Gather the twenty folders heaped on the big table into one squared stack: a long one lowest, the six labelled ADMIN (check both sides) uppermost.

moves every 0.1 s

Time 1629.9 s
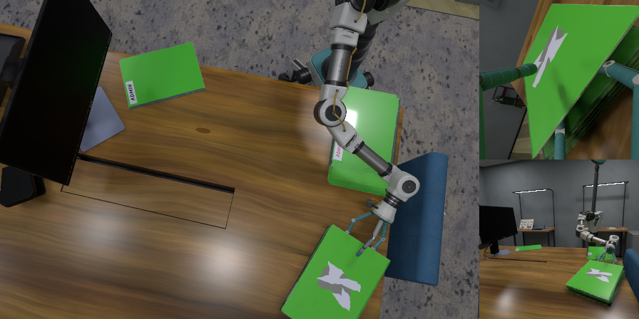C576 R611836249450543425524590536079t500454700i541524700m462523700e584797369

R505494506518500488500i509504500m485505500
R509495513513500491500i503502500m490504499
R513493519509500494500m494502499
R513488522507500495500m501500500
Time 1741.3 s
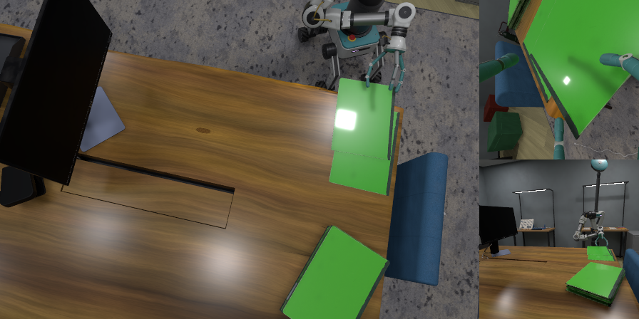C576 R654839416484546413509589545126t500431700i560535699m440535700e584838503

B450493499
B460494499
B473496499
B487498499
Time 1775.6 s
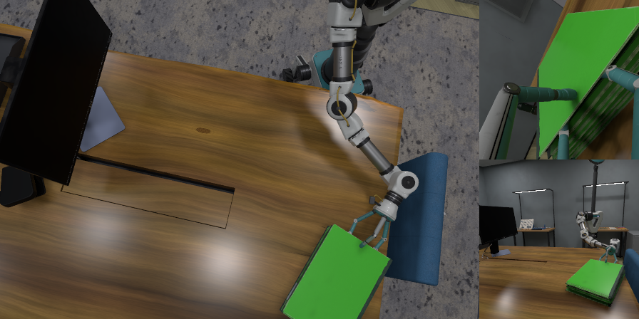C576 R613831249447522418512598518062t500522684i535529700m466530700e601814383

Rt500481510i504503500m491505500
Rt500481510i506504500m488507500
R500500501500500500500t500485507i505503500m496503500
Rt500497502i503500500m503499500
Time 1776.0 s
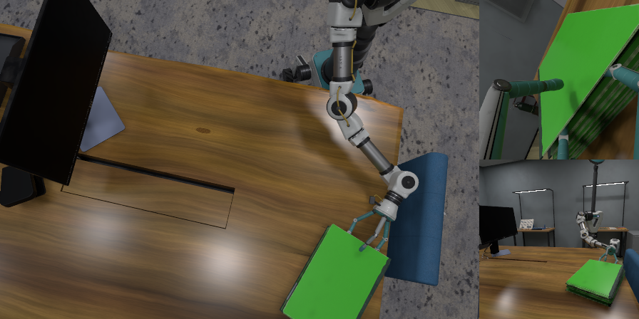C576 R613831249447522418512598518060t500499696i540534700m457534700e601814383

Rt500502499i498496500m509496500
Rt500506498i494493500m512494499
Ri490491500m507496500
Ri489492499m499500500
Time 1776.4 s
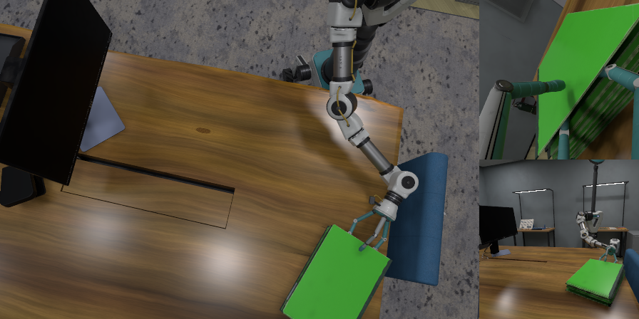C576 R613831249447522418512598518048t500504694i534527700m468529700e601814383

Ri492496499
Ri498501499m495502500
Ri506508500
Ri513512501
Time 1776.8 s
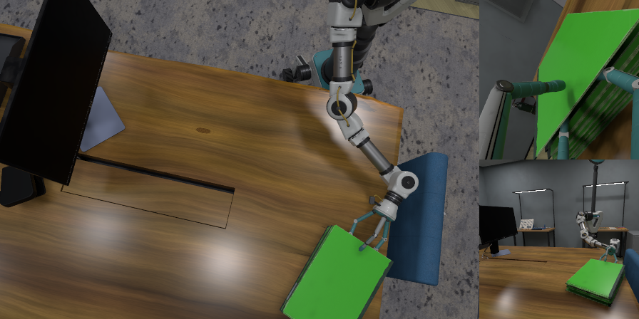C576 R613831249447522418512598518052t500504694i532530699m463532700e601814383

Ri517512500
Ri511505500
Ri504499500
R500500501501500499500i498496501
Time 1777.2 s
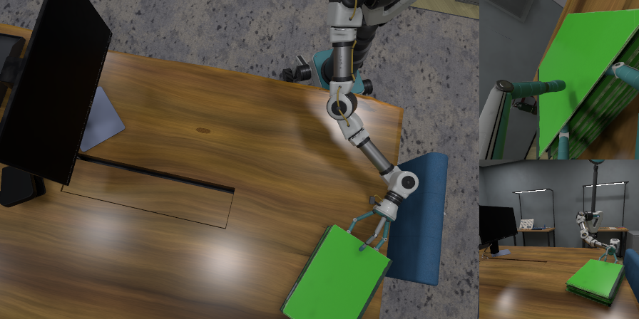C576 R613831249447522418512598518060t500504694i544534700m462532700e601814383

R500499500506500496500i498499500
R499496499513500491500i499502500m499500500
R498494498520500487500t500499500i502504499m499501500
R499493498524500485500t500497500i503504500m498501500
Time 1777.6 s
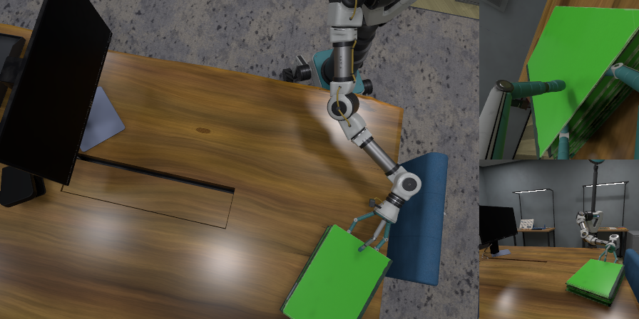C576 R612831249449540423522592533060t500504694i543535700m462533700e601812382

R503494504521500486500i504503500m497501500
R509495511515499490500t500494501i505503500m495502500
R513495518510500493500t500479503i511501500m487501500
R514490521508500495500t500466504i517502499m481503499
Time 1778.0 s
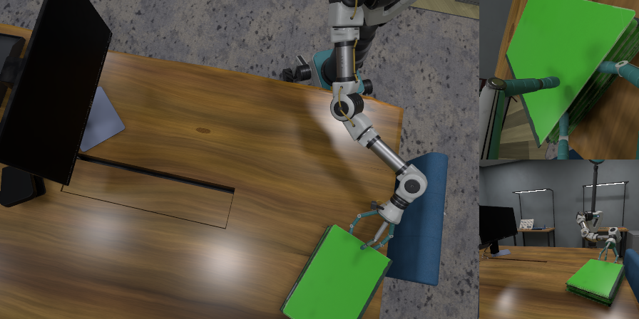C576 R615831252456558432532581549077t500488697i552537700m452535700e604808379

R514478521507500495500t500465504i513499500m481502499
R513464520507500496500t500472502i505498500m489499499
R511459517506500496500i499497500m501496500
R509462513i497497500m506496501
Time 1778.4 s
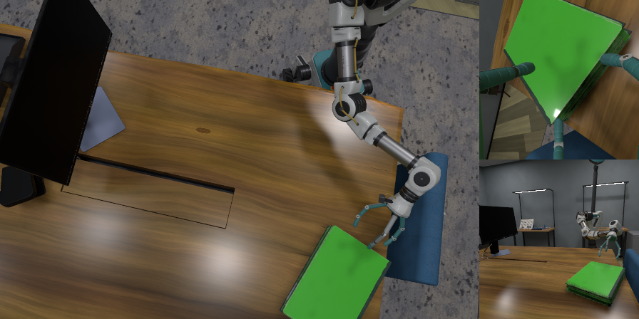C576 R620820259459565436536576555110t500454699i560535700m440534699e605806378

R506476509503500498500t500498500i497497500m508496501
R503487505i496497500m506497500
Ri496497500m505497500
Ri496498500m504498500
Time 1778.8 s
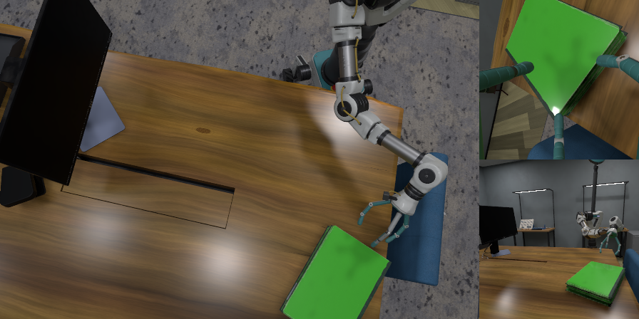C576 R621816260460567438537574556101t500453700i555532699m448530699e606803377

Ri496498500m504498500
Ri496498500m504498500
Ri496498500m504498500
Ri496498500m504498500
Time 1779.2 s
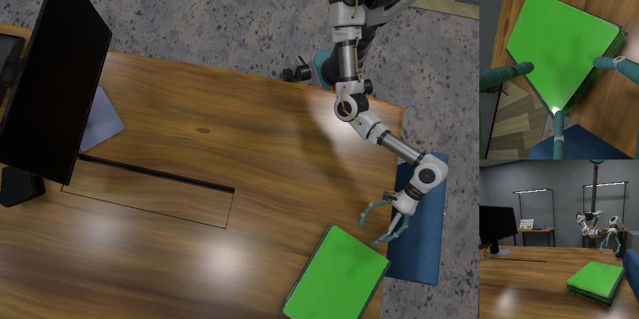C576 R621816260460567438537574556094t500453700i551530699m452528700e606803377

Ri496497500m504497500
Ri496497500m504497500
Ri496497500m504497500
R500500502t500496500i499500500m501500500
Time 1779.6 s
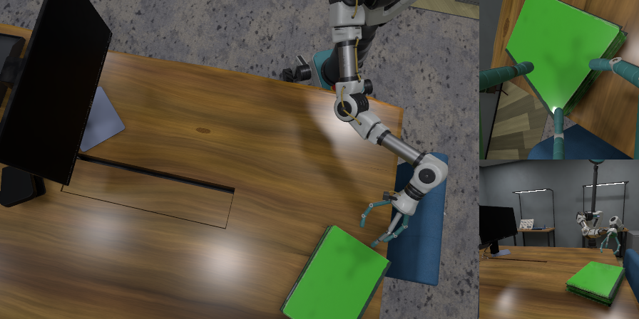C576 R621816260460567438537574556087t500453700i546526699m457524700e606803377

R501499510t500490500i505503500m494504500
R502499521t500485500i511507500m489507500
R504498536t500483500i515508500m485509500
R505497550t500483500i515509500m485509500
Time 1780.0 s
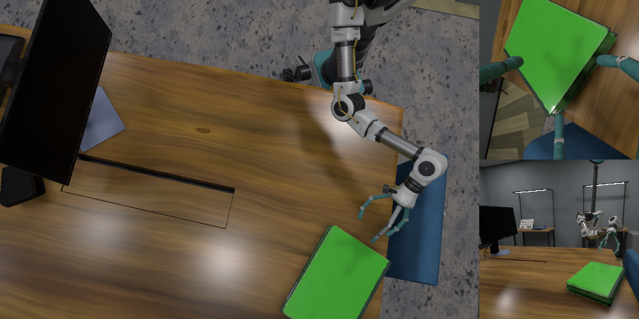C576 R621816268460567438537574556119t500435700i559534700m444532700e604807379

R506496559t500484500i514508500m485508500
R506496561500501501500i508505500
R505497554i502501500
R504498543
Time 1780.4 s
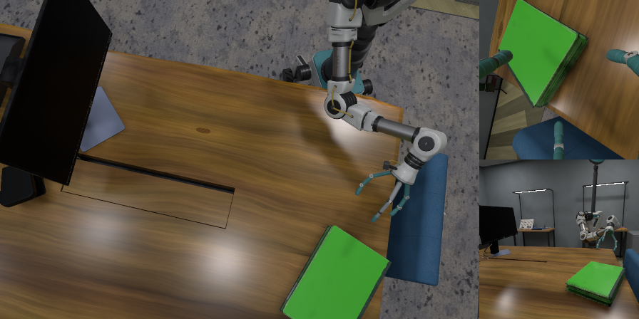C576 R623814287460567437536575556144t500422700i569539700m432539700e600817385

R503499528
hold
hold
hold
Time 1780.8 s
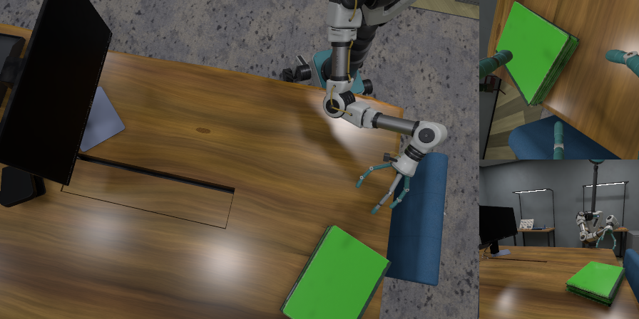C576 R623814291459567438536574556144t500422700i568539700m432539700e600820387

hold
hold
hold
hold
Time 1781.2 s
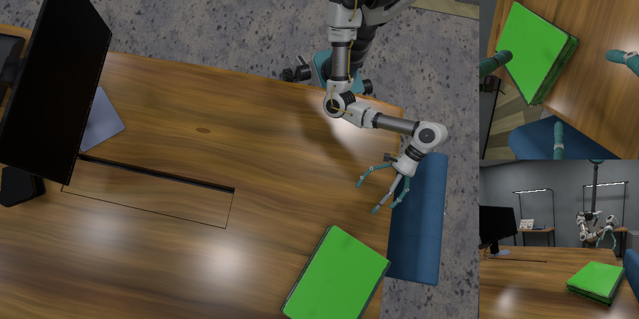C576 R623814291459567438537574556144t500422700i568539700m432539700e600820387

hold
hold
hold
hold
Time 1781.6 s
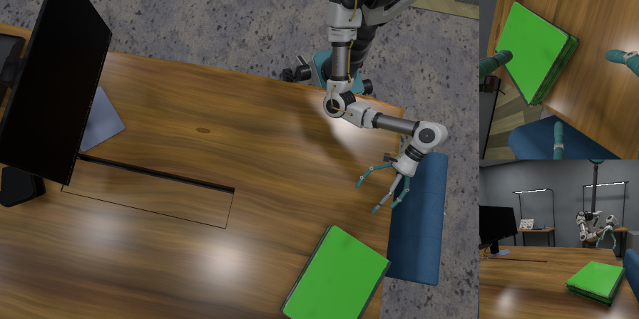C576 R623814291459567438537574556144t500422700i568539700m432539700e600820387

done
